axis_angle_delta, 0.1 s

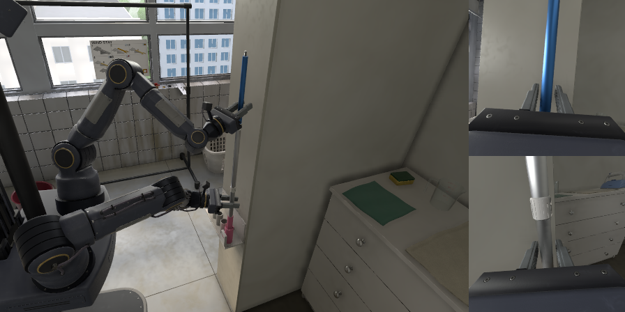R 649 143 838, 98 -10 -14, -10 -99 0, 32. L 649 153 1281, 82 46 34, 48 -88 0, 30. Base. Camera 344 -795 1715, 24 80 -55, 97 -24 7

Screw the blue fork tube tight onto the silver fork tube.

right position: 0.0 -0.3 0.1; rotation: 0.03 -0.03 -1.00 10.0; gripper: 1.2
left position: -0.2 0.2 0.1; rotation: 0.03 -0.03 1.00 11.0; gripper: 1.0
base: 0.0 0.0 0.0
